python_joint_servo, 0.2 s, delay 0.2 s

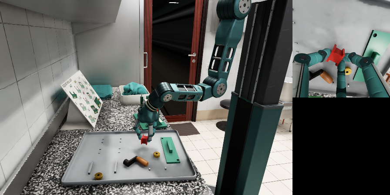R joints -12 2 97 -25 -67 -139, 446 35 900, 0 0 -100, -90 43 0, 21, tips 0 -35 153, 10 5 152, -9 5 153. Torso joints 832. Base. Camera 590 752 1358, -17 -93 -33, -98 18 1
arm.servo_j([-0.213, 0.032, 1.687, -0.444, -1.176, -2.423])
arm.gripper.move(0.021)
arm.move_thumb(0.000, -0.035, 0.153)
arm.move_index(0.010, 0.005, 0.152)
arm.move_middle(-0.009, 0.005, 0.153)
torso.move(0.832)
base.move(0.000, 0.000, 0.000)

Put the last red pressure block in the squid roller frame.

arm.servo_j([-0.204, 0.039, 1.717, -0.440, -1.209, -2.436])
arm.gripper.move(0.005)
arm.move_thumb(0.000, -0.017, 0.147)
arm.move_index(0.005, 0.002, 0.149)
arm.move_middle(-0.004, 0.002, 0.150)
